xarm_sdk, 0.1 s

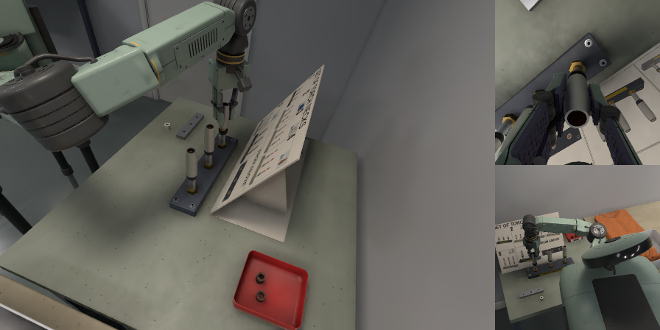R 613 291 141, -1 0 -100, 47 88 -1, 24. Base. Camera 899 -192 526, -26 65 -71, 86 49 14
arm.set_servo_cartesian([612.7, 290.6, 140.9, -179.6, -0.6, 151.9])
arm.set_gripper_position(170)
base.move(0.0, 0.0, 0.0)

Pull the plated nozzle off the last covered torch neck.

arm.set_servo_cartesian([612.7, 290.6, 177.0, -179.9, -0.3, 151.9])
arm.set_gripper_position(8)
base.move(-0.1, -0.1, 0.0)
